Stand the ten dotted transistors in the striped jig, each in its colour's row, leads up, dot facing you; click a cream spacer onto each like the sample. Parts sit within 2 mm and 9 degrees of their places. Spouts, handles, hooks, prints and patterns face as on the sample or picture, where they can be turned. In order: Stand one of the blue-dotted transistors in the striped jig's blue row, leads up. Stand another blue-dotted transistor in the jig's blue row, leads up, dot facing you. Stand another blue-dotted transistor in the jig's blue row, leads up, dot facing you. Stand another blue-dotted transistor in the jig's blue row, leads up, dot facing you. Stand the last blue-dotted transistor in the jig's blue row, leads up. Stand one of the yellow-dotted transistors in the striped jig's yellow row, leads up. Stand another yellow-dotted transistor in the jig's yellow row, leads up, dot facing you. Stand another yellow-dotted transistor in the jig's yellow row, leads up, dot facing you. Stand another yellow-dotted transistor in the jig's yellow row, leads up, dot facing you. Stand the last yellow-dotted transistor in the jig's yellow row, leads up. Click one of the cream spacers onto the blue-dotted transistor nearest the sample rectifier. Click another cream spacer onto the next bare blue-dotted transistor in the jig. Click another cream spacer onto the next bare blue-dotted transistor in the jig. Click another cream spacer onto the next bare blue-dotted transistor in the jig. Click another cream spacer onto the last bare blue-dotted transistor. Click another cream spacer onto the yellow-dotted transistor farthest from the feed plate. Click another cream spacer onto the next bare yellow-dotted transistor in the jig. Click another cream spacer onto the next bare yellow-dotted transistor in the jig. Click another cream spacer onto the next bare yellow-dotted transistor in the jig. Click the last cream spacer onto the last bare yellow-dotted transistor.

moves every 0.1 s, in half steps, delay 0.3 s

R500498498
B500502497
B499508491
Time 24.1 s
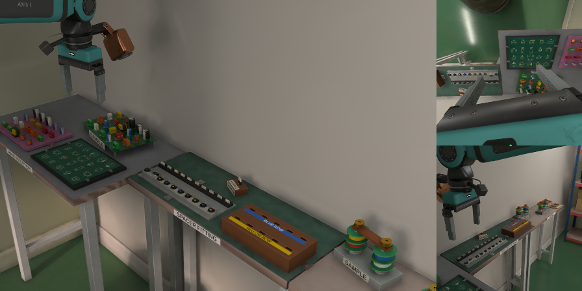C528 R414631562500600500418500557110

B498515482
B497523472
B496531463
B496538455
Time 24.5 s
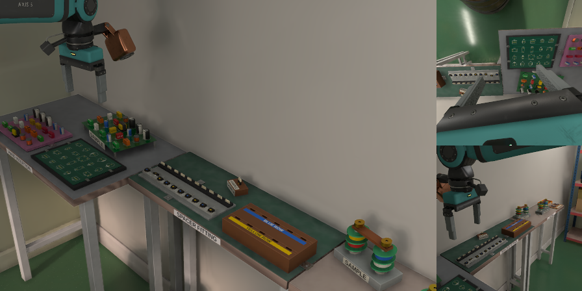C528 R415631562500600500419500559110

B495544447
B495550440
B495555434
B495559429
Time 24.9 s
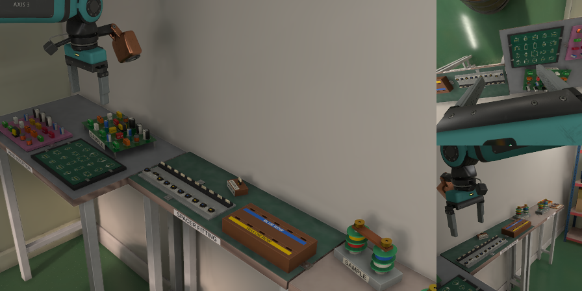C528 R418631560500600500427500568110

B495562425
B495565422
B495566420
B495567419
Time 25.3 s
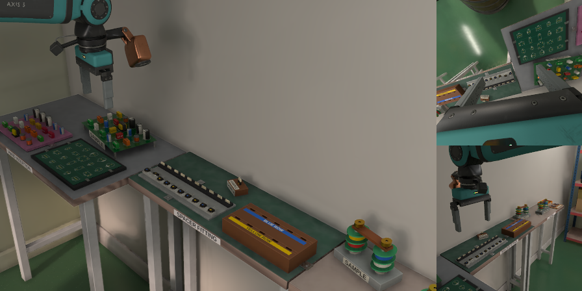C528 R424631555500600500442500581110

B495567419
B495566420
B495564422
B495561426
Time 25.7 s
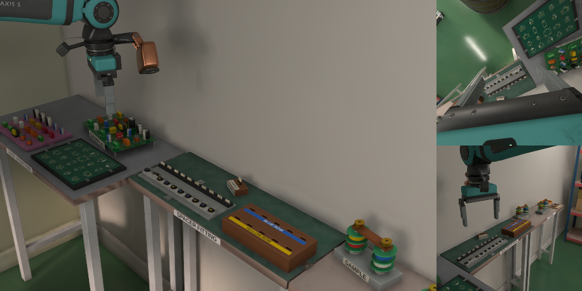C528 R430631549500600500463500593110

B495557431
B495553437
B495547443
B496541450
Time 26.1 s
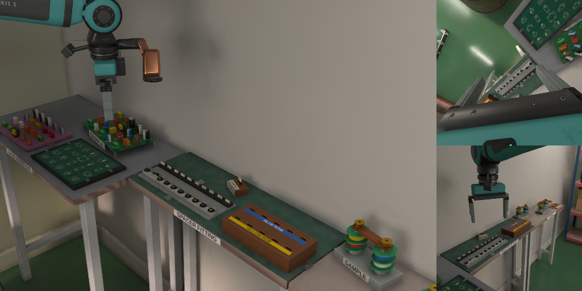C528 R433631541500600500486500599110

B497535458
B497528466
B497520475
B498512485
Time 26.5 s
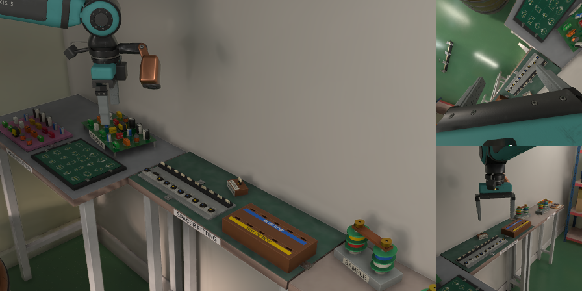C528 R435631535500600500502500600110

B499505494
hold
hold
R507498495500510500460
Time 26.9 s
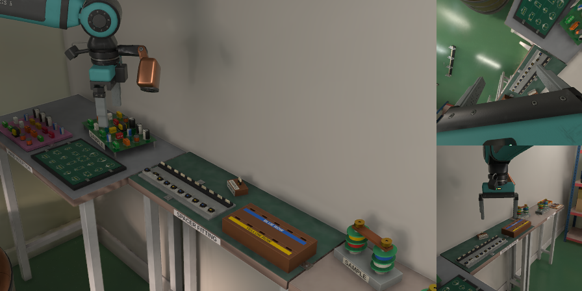C528 R435631533500600500509500600110

R521498490500520502460
R545500481501540504460
R565500476501556506460
R580502469503568506460
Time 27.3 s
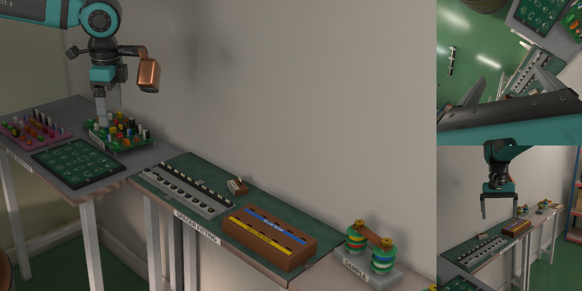C528 R436631533500600500511500599093

R585504466503574506479
R587506466503576506500
R587508466503576506500
R587512466505576505500
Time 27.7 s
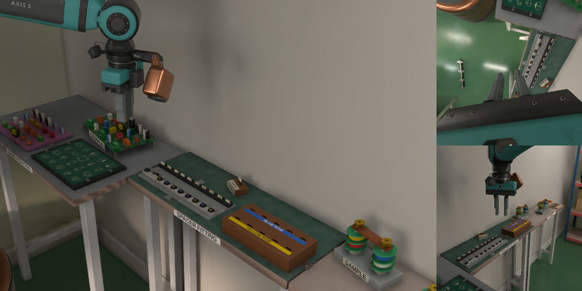C528 R446632529497600502540500592022

R587516466505576503500
R585520466505576503500
R586522468505576503500
R583526466507576503500
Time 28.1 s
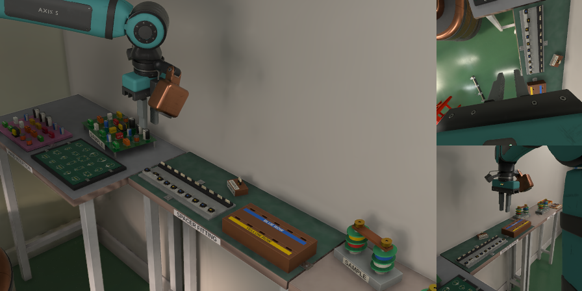C528 R461633523495600506575500567022

R583530466507576503500
R580534469506576501500
R578540469506576501500
R576544472508576499500
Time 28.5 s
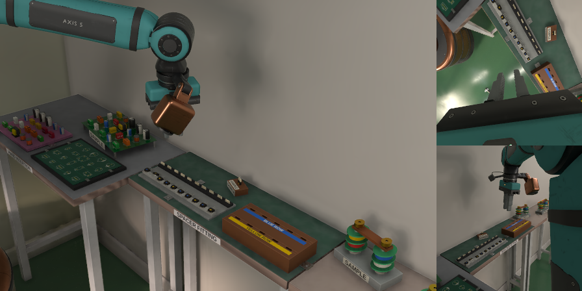C528 R474638518497599510595500530022

R574550470508576499500
R570554471506576497500
R566560474506576497500
R559562479506576497500
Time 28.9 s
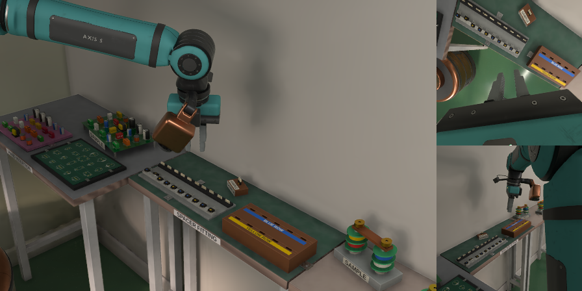C528 R487644514502599515599500488022

R551562480505574495500
R538550485505562495500
R526536489504546497500
R515518493502528498500
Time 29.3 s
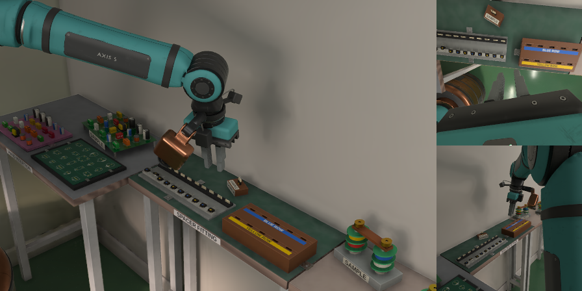C528 R498654509509598516586500448022

R506508497
hold
hold
hold
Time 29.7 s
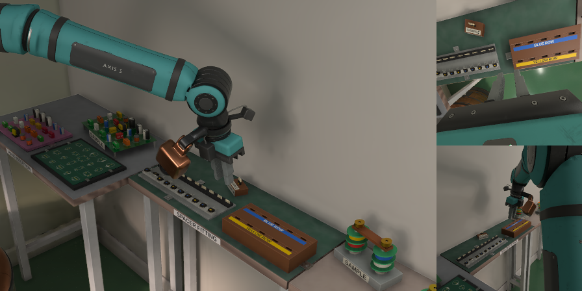C528 R503660508515598515570500429022

hold
hold
R498496500
R496494501
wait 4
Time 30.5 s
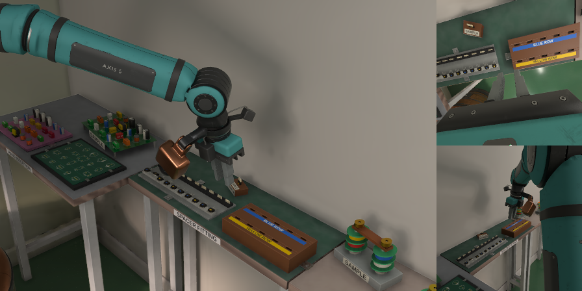C528 R503660508515598514569500428022

R491500508497502505500
R483502519492502510500
R468504538488504512500
R454508557488504514500
R437512577488504514500
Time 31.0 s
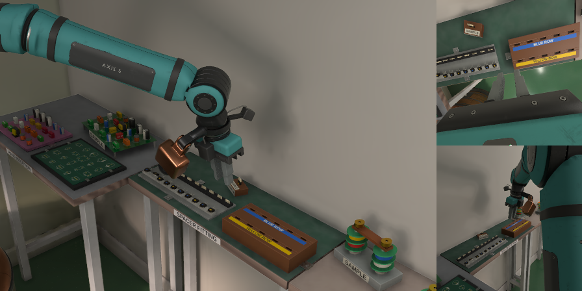C528 R502660508515598514569500428022

R425516591487504517500
R417520603487504517500
R414522607487504517500
R412524606487504517500
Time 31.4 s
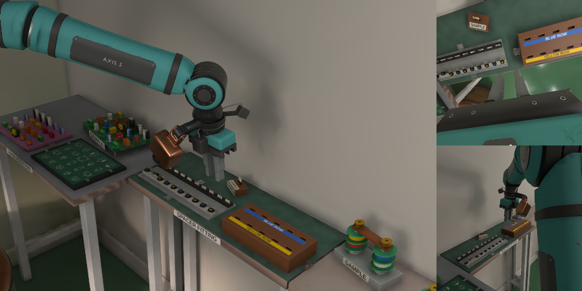C528 R496662515508599508567500426022

R412524606486504515500
R414524605488504514500
R414526605489504516500
R414530605489504516500
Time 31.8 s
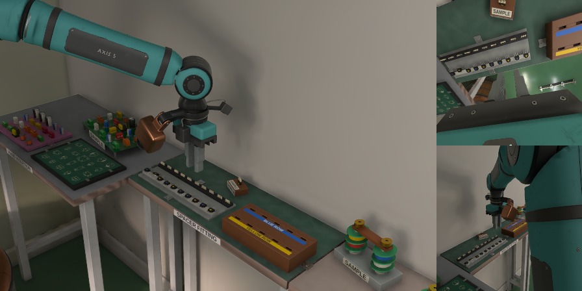C528 R483666532499600500565501424022

R413532603489504516500
R413536601487504517500
R417540599489504516500
R428544586489504516500
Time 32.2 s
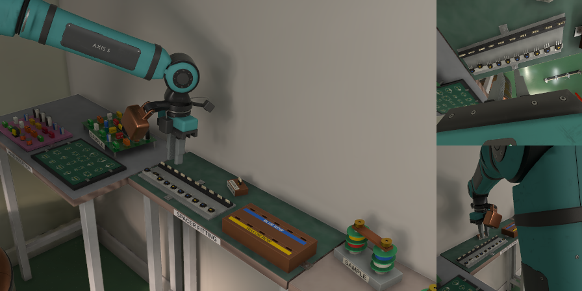C528 R469670549491599493564500423022

R444544569489504516500
R462540546489504516500
R476532525488504514500
R488520510492504510500
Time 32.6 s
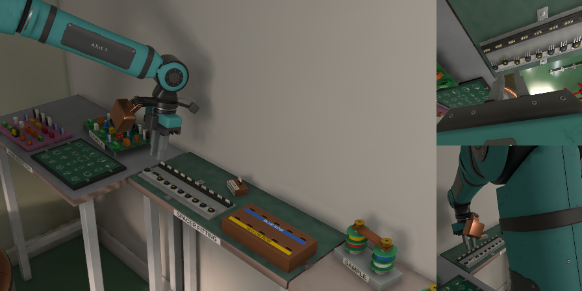C528 R456677565482597486562500421022

hold
hold
hold
hold
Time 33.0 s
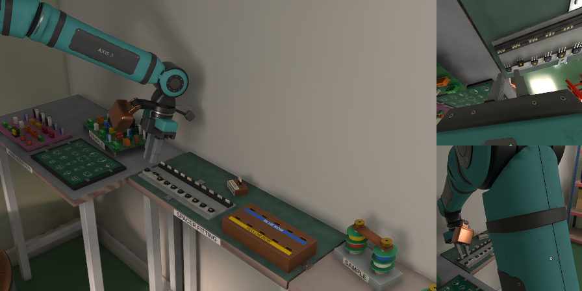C528 R451683571474594480560500420022

hold
hold
R500498498
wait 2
R498514498500490502500
R498528500500482502500
R498536500498482502500
R498534500
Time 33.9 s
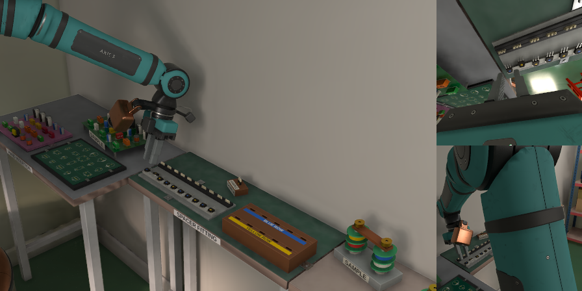C528 R451683571473594480560500420022

R498524498
R498516498
hold
hold
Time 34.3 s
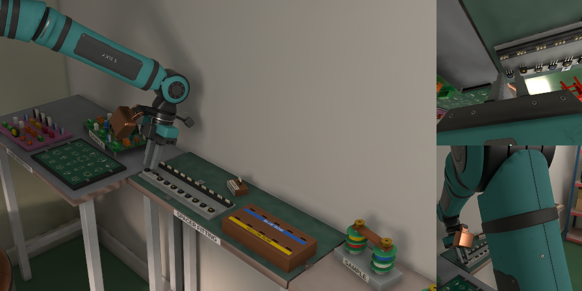C528 R451688571474594477566500425022

hold
R498498498502500500488
hold
hold
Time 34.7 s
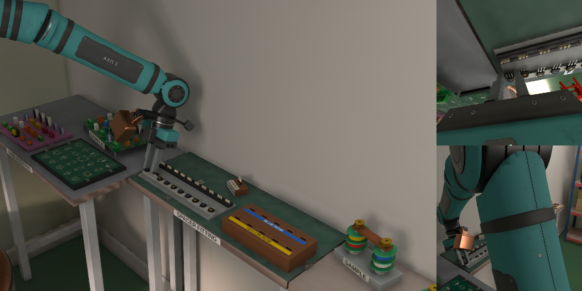C528 R451691571474594477566500425022

hold
hold
R498498498500500500496
R498498498500500500504
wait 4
R500488498
R503476495502500498500
R516456485507500493500
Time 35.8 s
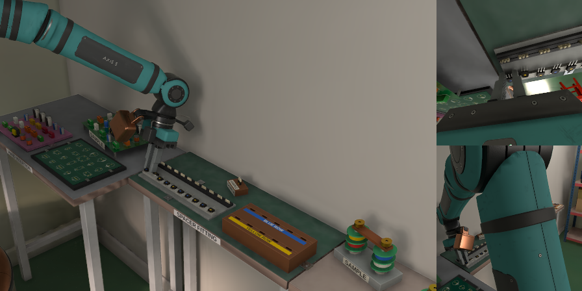C528 R451691571474594477567500425014

R529444470514500485500
R552440450518500478500
R571444434522500474500
R585452421525500471500
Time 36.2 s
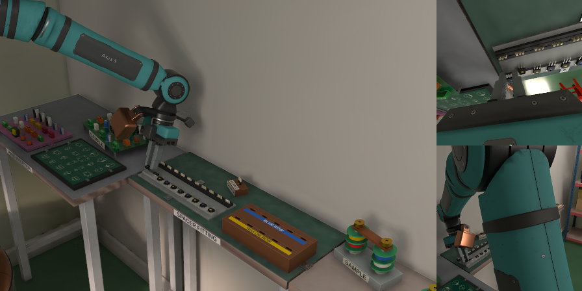C528 R453687570475595479567500425014

R590458416525500471500
R594466414525500471500
R595472411525500469500
R597476411527500469500
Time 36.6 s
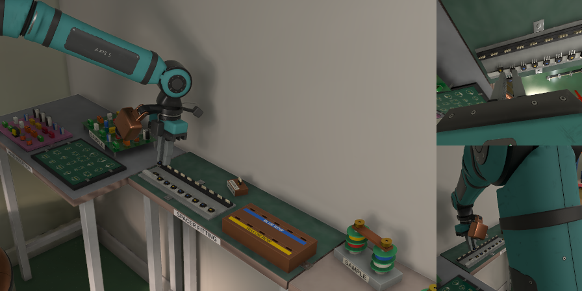C528 R464679560488599491567501425014

R597480409527500469500
R597484409527500469500
R597486409525500469500
R597490411525500469500
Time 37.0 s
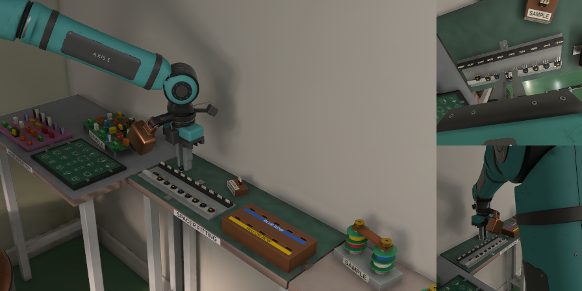C528 R479674547504600506567501426014

R597492411525500469500
R597494411527500471500
R597496409527500471500
R597496411527500471500
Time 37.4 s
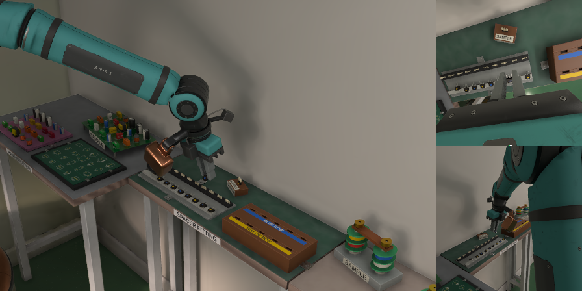C528 R495673532520596520567501426014

R597496411525500469500
R597496411525500469500
R597498411525500469500
R597498411527500469500
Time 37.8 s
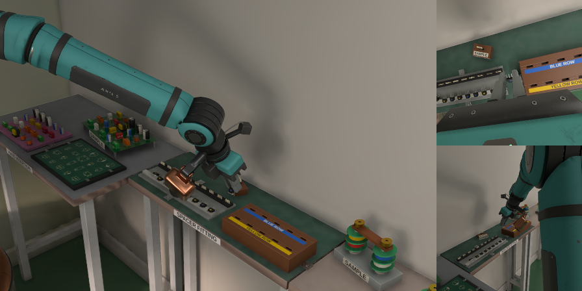C528 R511672518534588534568502427014

R597498411527500471500
R597498411527500471500
R595498411527500471500
R585502421527500469500
